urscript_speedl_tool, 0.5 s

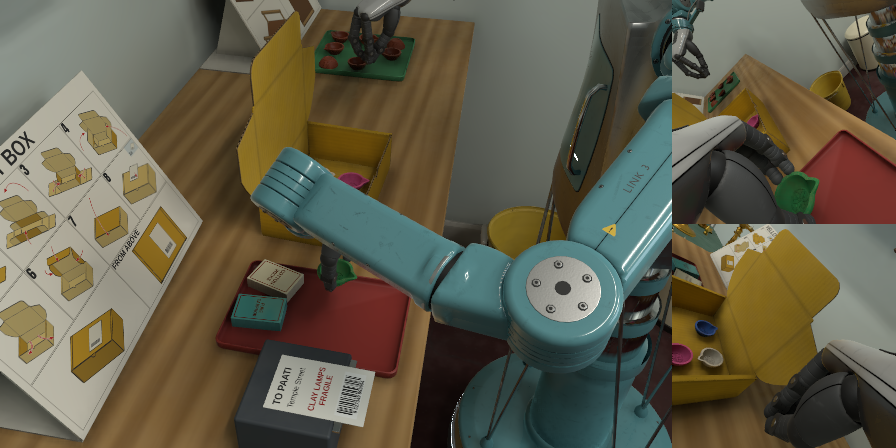R 61 526 1125, -16 98 -7, -90 -17 -40, 0, tips 14 39 124, 21 48 125, 4 49 125. L 3 595 636, 0 100 0, -29 0 -96, 43, tips 15 -16 125, 21 -74 126, 4 -74 125. Base. Camera 700, 0 64 77, 100 0 0

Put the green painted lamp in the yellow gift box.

speedl(in_tool([0.000, 0.000, 0.000, 0.00, 0.00, 0.00]), a=5) # right
rq_move(255) # right
set_thumb([0.000, 0.000, 0.000]) # right
set_index([0.000, 0.000, 0.000]) # right
set_middle([0.000, 0.000, 0.000]) # right
speedl(in_tool([-0.135, -0.146, -0.028, -0.01, 0.00, -0.28]), a=5) # left
rq_move(149) # left
set_thumb([0.000, 0.003, 0.000]) # left
set_index([0.000, 0.000, 0.000]) # left
set_middle([0.000, 0.000, 0.000]) # left
set_base([0.000, 0.000, 0.000])
